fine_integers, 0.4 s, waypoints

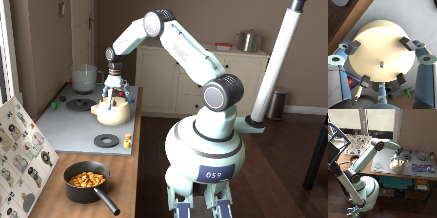R -523 -370 107, 0 -2 -100, 17 -99 2, 139, tips 0 -80 146, 68 37 147, -65 36 148. Base. Camera 912 -443 694, -90 21 -39, 20 98 9
-52296,-37036,10722,31153,2597,36,13934,0,-8036,14639,6828,3750,14739,-6538,3624,14801,0,0,0

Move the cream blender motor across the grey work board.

-52207,-36961,10830,31227,2558,-21,12516,0,-7452,14783,5897,3245,14933,-5687,3124,14950,15,12,-2
